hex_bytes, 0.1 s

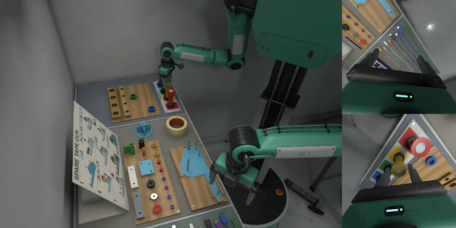R -14 816 1204, 1 100 1, -41 1 -91, 52. L 185 676 423, 0 100 0, 82 0 -57, 110. Base. Camera 929, 1 66 75, 100 -1 0

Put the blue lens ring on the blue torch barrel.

8047FA77D8027FE73D874800800800800800800000800800800
